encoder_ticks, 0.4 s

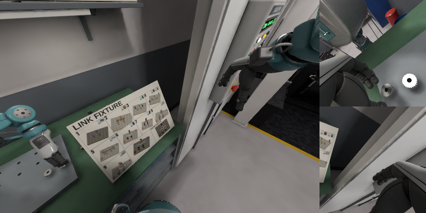R joints 88 48 -44 131 74 -115 68, 405 -208 358, 0 0 -100, 100 0 0, 96, tips 15 -12 123, 21 106 124, 4 106 125. L joints 57 83 -72 93 117 -88 -121, 299 441 69, 0 1 -100, 57 82 1, 38, tips 15 -20 124, 24 -73 125, 6 -73 125. Torso joints 357. Base. Camera 133 3 557, 72 2 -69, 3 -100 0
3055,2591,1542,3537,2892,739,2823,96,15,-12,123,21,106,124,4,106,125,2696,2987,1227,3104,3378,1049,674,38,15,-20,124,24,-73,125,6,-73,125,357,0,0,2048

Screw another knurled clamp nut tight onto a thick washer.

3055,2590,1542,3537,2892,738,2824,96,15,-12,123,21,106,124,4,106,125,2671,3013,1216,3125,3389,1082,655,38,15,-20,124,24,-72,126,7,-73,125,357,0,0,2048
